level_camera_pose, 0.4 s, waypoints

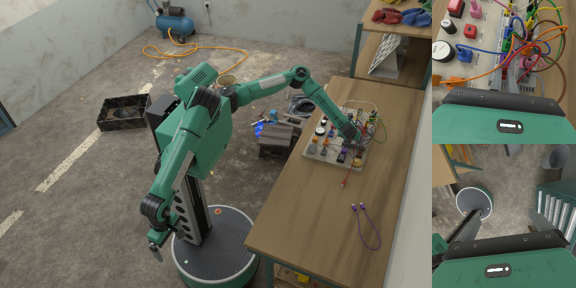R -287 1052 643, 0 100 0, -48 0 -88, 110. L 577 1387 1438, 31 76 57, 88 0 -48, 11. Base. Camera 1471, -8 68 73, 99 12 0
R428763411500600500452500412110 L644847610531576557588500452011 B500500500

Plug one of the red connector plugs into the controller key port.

R429763411 L644847610530577556588500452024
